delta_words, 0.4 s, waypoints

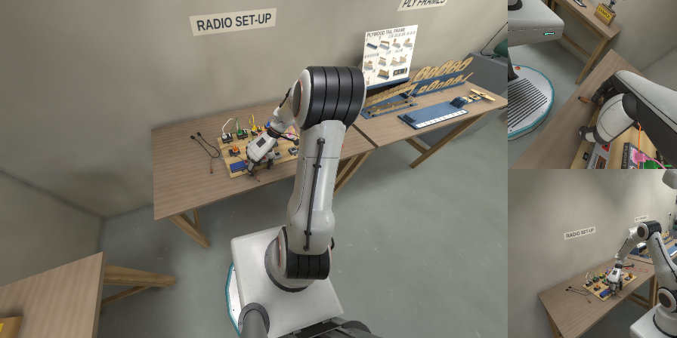R 33 691 490, 4 100 -6, -88 1 -47, 48, tips 21 19 177, 22 115 178, 9 62 106, -14 57 94, -31 56 85. Base. Camera 715, 0 81 58, 100 0 0

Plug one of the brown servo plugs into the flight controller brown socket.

R left 8 up 1 near 16 tipaway 1 cw 3 close 18t501511482i502485478m500500500r500500501l500500501 B500500500
